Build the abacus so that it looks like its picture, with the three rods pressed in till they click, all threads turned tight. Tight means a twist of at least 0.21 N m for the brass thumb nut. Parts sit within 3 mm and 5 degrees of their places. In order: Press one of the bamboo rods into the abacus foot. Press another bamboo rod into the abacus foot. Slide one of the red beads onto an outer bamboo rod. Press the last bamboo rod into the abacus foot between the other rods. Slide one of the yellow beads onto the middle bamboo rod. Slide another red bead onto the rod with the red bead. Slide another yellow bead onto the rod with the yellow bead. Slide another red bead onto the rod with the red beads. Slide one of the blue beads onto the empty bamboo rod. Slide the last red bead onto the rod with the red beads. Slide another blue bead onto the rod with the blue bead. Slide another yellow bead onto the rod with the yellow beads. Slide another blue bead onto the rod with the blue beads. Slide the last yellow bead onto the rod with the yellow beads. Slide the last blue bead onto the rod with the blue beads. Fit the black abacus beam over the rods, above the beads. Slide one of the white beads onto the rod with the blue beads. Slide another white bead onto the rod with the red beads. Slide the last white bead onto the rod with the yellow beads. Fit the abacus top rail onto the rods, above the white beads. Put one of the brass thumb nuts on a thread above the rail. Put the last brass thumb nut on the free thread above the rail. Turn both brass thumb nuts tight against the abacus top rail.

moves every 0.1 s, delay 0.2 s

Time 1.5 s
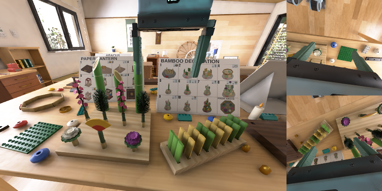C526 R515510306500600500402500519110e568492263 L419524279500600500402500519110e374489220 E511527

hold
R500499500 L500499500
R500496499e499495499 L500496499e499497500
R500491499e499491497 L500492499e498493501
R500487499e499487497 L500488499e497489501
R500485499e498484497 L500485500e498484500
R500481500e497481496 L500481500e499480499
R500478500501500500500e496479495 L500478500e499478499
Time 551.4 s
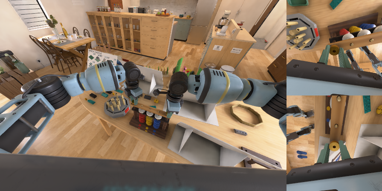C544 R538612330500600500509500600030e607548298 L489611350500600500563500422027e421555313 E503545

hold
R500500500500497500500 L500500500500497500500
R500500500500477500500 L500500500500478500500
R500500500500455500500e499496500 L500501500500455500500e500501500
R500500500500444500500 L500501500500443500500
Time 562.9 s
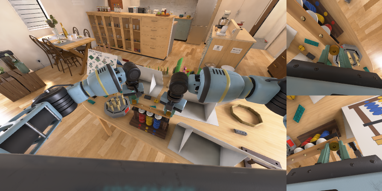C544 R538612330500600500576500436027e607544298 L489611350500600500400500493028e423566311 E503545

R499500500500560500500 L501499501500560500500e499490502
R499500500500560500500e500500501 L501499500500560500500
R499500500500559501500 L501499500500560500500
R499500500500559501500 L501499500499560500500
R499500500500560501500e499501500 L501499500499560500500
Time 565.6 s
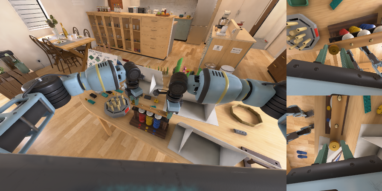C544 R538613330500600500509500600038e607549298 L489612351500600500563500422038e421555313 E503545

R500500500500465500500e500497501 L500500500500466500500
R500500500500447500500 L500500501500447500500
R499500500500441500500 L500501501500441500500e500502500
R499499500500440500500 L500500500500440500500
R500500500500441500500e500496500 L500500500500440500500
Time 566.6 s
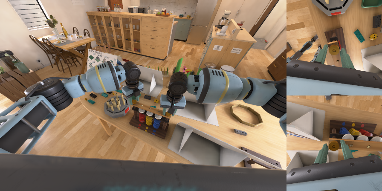C544 R538612330500600500400500500038e607547298 L489612351500600500572500569038e422558312 E503545

R500500500500440500500 L500500500500440500500
R500499500500440500500 L500500500500441500500
R500500500500441500500e500497501 L500501499500441500500
R500500500500440500500 L500500500500440500500
R500500500500440500500 L500500500500440500500e501504500
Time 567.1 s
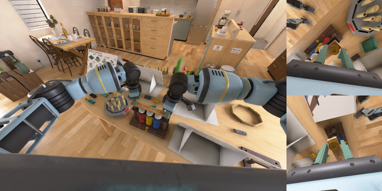C544 R538613330500600500455500410038e607546298 L489612351500600500470500595038e422560312 E503545

R500500500500440500500 L500500500500440500500
R500500500500441500500e499496500 L500500500500441500500
R500500500500440500500 L500500500500440500500
R500499500501440500500 L500499500500440500500
R500501500500441500500e500499500 L500501499500441500500
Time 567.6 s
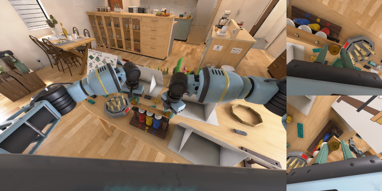C544 R538613330500600500560500420038e607545299 L489612351500600500401500516038e422564311 E503545

R500500500500441500500 L500500500500441500500
R500499500500441500500 L500500500500441500500e502506499
R500500500500440500500 L500501500500440501500
R501500500500440500500e500497500 L500500500500440501500
R500500500500440500500 L500500500501440500500
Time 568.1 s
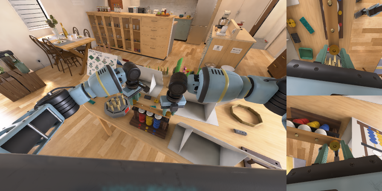C544 R538613330500600499598500518038e606544299 L489612351500600500442500419038e424568310 E503545

R500500500500452500493 L500500500501452500493
R500501500500475500500 L500501499500475500500
R500500501500493501493 L500500500500493500493
L500500500
R500499500500500500493 L500500500500500500493
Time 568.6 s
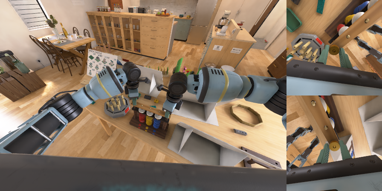C544 R538613330500600500557500582029e606544299 L489612351500600500516500401029e425573309 E503545

L500500500500500500500
R500499500500500500493 L500500500500511500493
L500500500500534500500e496491503
L500500500500552500500
L500500500500558500500
R499499500500512500500e500497500 L500500500500558500500
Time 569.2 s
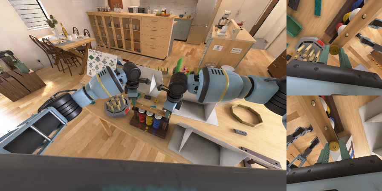C544 R538613330500600500557500582029e606544299 L489612351500600500494500400029e425571309 E503545

R500499500500535500500 L500500500499559500500
R500499500500552500500 L500500500499559500500
R499499500500559500500e500499500 L500500500500559500500e498490502
R499499499500560500500 L500500500500560500500
R499500499500559500500 L500500500500559500500
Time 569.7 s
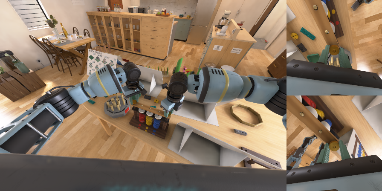C544 R538613330500600500587500550029e607544299 L489612351500600500409500459029e423567310 E503545

R499499500500560500500e500500501 L500500500499559500500
R499499500500560500500 L500500500499559500500
R499500500500560500500 L501499500500559500500e499491502
R499500500500559500500 L501499500500558499500
R499500500500560500500e499500500 L501499500500559499500
